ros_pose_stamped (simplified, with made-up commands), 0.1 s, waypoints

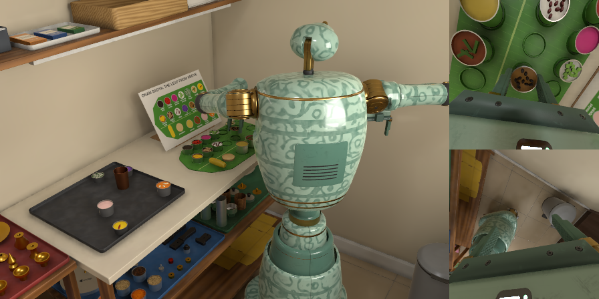R 339 -389 92, 0 0 -100, 0 -100 0, 110. L 545 219 54, -18 12 -98, 55 84 0, 49. Base. Camera -1391 404 994, 88 -6 -47, -8 -100 -3
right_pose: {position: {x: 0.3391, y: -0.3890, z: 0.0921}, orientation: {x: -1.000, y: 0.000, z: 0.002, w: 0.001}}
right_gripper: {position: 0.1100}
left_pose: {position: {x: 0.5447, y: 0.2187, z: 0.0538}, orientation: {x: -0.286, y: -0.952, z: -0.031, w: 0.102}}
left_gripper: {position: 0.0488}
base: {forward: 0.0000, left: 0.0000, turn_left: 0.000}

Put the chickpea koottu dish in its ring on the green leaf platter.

right_pose: {position: {x: 0.3388, y: -0.3886, z: 0.0926}, orientation: {x: -1.000, y: 0.000, z: 0.000, w: 0.000}}
left_pose: {position: {x: 0.5445, y: 0.2167, z: 0.0338}, orientation: {x: -0.288, y: -0.952, z: -0.030, w: 0.102}}
left_gripper: {position: 0.0391}
base: {forward: 0.0000, left: -0.0001, turn_left: 0.000}
